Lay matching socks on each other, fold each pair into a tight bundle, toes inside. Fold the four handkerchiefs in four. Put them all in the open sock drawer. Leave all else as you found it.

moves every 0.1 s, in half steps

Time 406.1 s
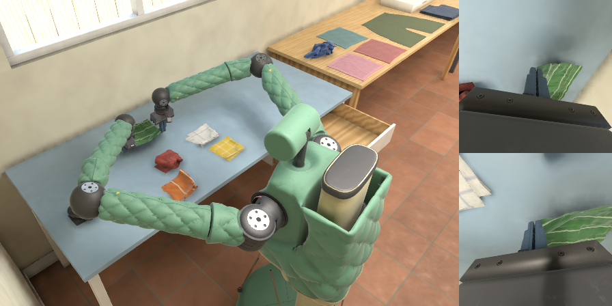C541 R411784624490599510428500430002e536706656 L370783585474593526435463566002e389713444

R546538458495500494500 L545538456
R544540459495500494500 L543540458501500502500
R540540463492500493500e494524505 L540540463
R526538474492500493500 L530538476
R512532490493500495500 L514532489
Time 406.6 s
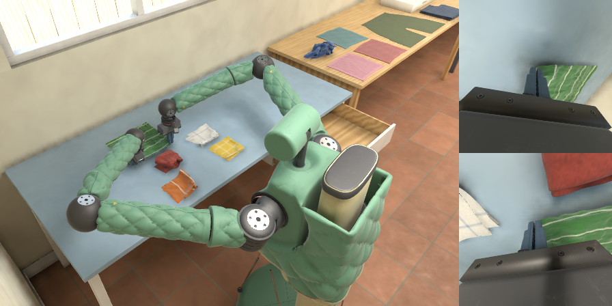C541 R420794615495600505428500430002e538710658 L380794575473593527435462566002e389718436

R506520498 L503518497e497512515
L503506500
hold
hold
hold
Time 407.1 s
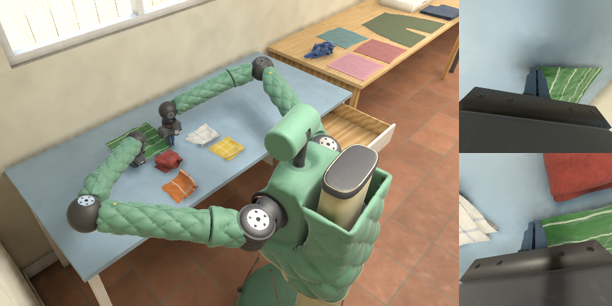C541 R421797614496600504428500430002e538712658 L380797574473593527435462566002e388718436

hold
R501498502 L501498502
R503498503 L501498502
hold
hold
hold
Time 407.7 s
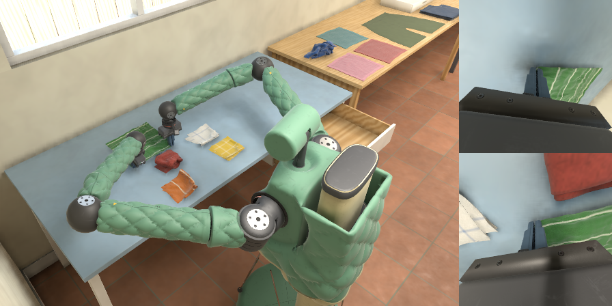C541 R421797615496600504428500430002e538712659 L380797575473593527435462566002e388718436

R507500505500500500516 L498494504500500500517
R510502510500500500532 L493492508
R516502513
R517500515
L503496500
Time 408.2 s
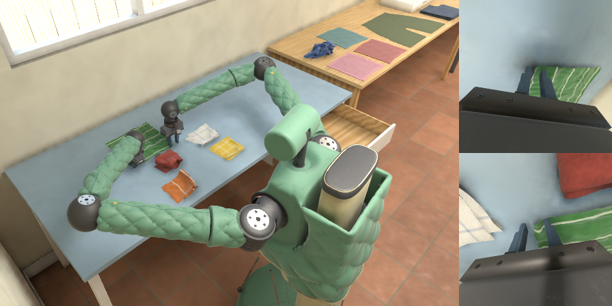C541 R423798618496600504428500430034e540713660 L379796576474593526435463566019e388718437

hold
hold
R503496500
hold
hold
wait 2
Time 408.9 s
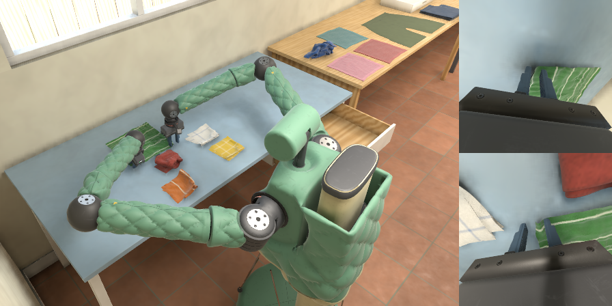C541 R423798618496600504428500430034e541713660 L379796576474593527435462566019e388718437

R503480500 L508484494
R503460500 L514472489
R502446499500508500500 L514458489499500498500
R500446500499516498500e490484490 L511456494497500497503
R495460504499526498500e486484488 L504464502495500494500
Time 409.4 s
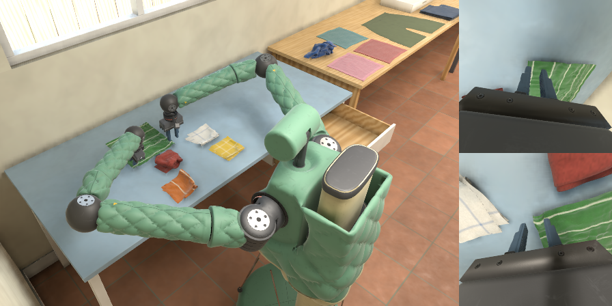C541 R423788618497600503423500436034e542708659 L381789574475593526434464566022e389716435

R492476509497534500500e484492490 L499476508492500493505
R487484513497540500500 L496482511491500492500
R486484514497540500500 L496482514492500493500
R481484515497538500500 L493480516492500493500e500494541
R478484515497538500500 L492480519492500493505e500494544
